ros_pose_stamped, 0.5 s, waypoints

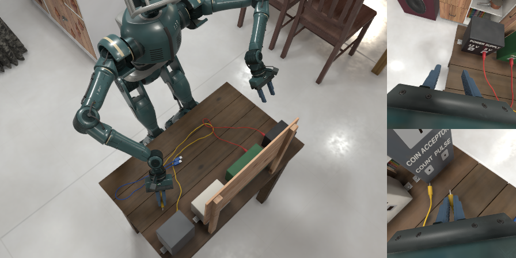R 568 -437 838, 49 -34 -81, -57 -82 0, 10. L 546 243 923, 60 0 -80, 0 -100 0, 50. Base. Camera 984 -654 2246, -36 34 -87, 69 73 0
right_pose: {position: {x: 0.5675, y: -0.4373, z: 0.8376}, orientation: {x: 0.907, y: -0.283, z: 0.297, w: 0.093}}
right_gripper: {position: 0.0103}
left_pose: {position: {x: 0.5463, y: 0.2427, z: 0.9235}, orientation: {x: -0.950, y: 0.000, z: -0.313, w: 0.002}}
left_gripper: {position: 0.0503}
base: {forward: 0.0000, left: 0.0000, turn_left: 0.000}

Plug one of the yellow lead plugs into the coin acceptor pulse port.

right_pose: {position: {x: 0.5770, y: -0.4743, z: 0.8724}, orientation: {x: 0.939, y: -0.151, z: 0.306, w: 0.050}}
right_gripper: {position: 0.0001}
left_pose: {position: {x: 0.5462, y: 0.2427, z: 0.9229}, orientation: {x: -0.950, y: 0.000, z: -0.313, w: 0.002}}
base: {forward: 0.0002, left: 0.0000, turn_left: 0.000}
